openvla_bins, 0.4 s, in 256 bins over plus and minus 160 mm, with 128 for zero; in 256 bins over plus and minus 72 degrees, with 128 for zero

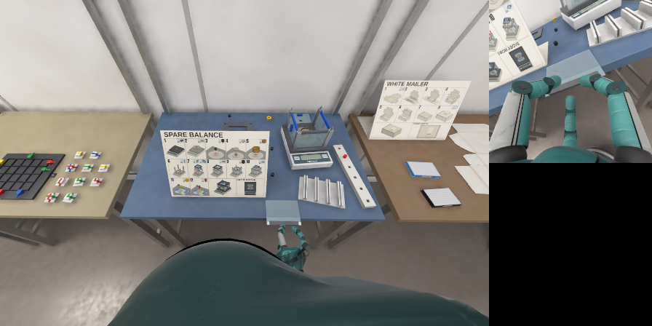R 162 260 735, 4 -56 83, 60 68 43, 36, tips 0 -26 153, 23 13 153, -22 13 153. Base. Camera 781, 0 -59 -81

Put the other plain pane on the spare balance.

128 137 142 140 94 168 62 128 128 128 128 128 128 128 128 128 128 128 128
